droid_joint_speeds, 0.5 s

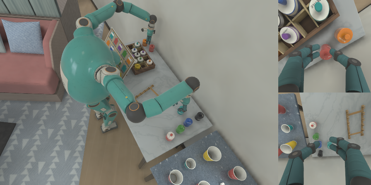R joints 88 115 -68 97 110 -99 -85, 334 -542 1109, -1 0 -100, 0 100 0, 25, tips 0 -21 145, 12 20 147, -12 20 147. L joints 102 46 -103 63 -69 70 85, 594 218 894, -1 0 -100, 61 79 0, 25, tips 0 22 145, 12 -21 146, -12 -20 146. Torso joints 473. Base. Camera -145 -795 1970, 31 43 -85, 88 -46 9

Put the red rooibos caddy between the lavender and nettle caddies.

[0.00, 0.00, 0.00, 0.00, 0.00, 0.00, 0.00, 0.81, 0.000, 0.000, 0.000, 0.000, 0.000, 0.000, 0.000, 0.000, 0.000, -0.06, -0.38, 0.04, -0.70, 0.10, 0.17, 0.12, 0.80, 0.000, 0.000, 0.000, 0.000, 0.000, 0.000, 0.000, 0.000, 0.000, 0.000, 0.000, 0.000, 0.000]
